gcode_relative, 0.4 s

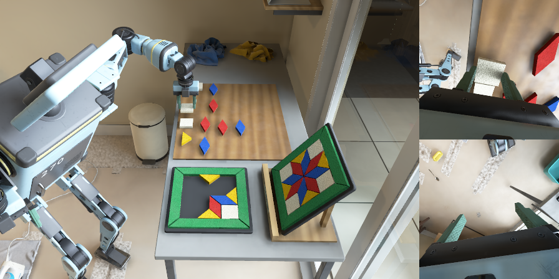R 332 -317 251, 0 0 -100, 20 98 0, 110. L 246 572 58, 0 0 -100, 87 50 0, 56. Base. Camera 977 -474 988, -38 64 -67, 86 51 0

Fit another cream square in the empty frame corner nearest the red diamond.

T2 G91 G1 X47.9 Y-71.2 Z1.6 A0.0 B0.0 C0.0 S49.8
